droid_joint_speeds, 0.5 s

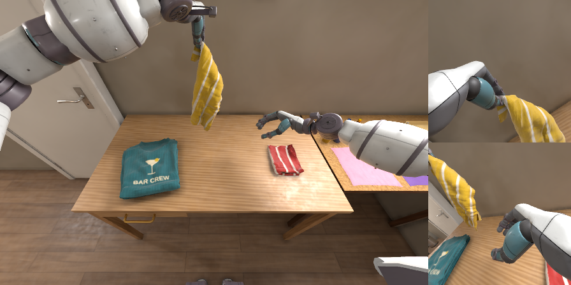R joints 60 70 -74 105 122 -21 12, 631 -226 1037, -8 81 -58, 100 10 0, 50, tips 22 23 153, 30 93 155, 6 93 155. L joints 97 38 -75 104 41 -71 61, 801 57 1351, 42 -5 -91, -90 12 -42, 0, tips 18 -48 154, 29 -63 155, 5 -59 154. Torso joints 569. Base. Head 0 49. Camera 105 0 1546, 66 0 -75, 0 -100 0

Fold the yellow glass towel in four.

[0.00, 0.00, 0.00, 0.00, 0.00, 0.00, 0.00, 0.58, 0.000, 0.000, 0.000, 0.000, 0.000, 0.000, 0.000, 0.000, 0.000, 0.03, 0.04, 0.02, 0.34, 0.01, -0.20, 0.16, 1.00, 0.000, 0.000, 0.000, 0.000, 0.000, 0.000, 0.000, 0.000, 0.000, 0.000, 0.000, 0.000, 0.000, 0.00, 0.00]
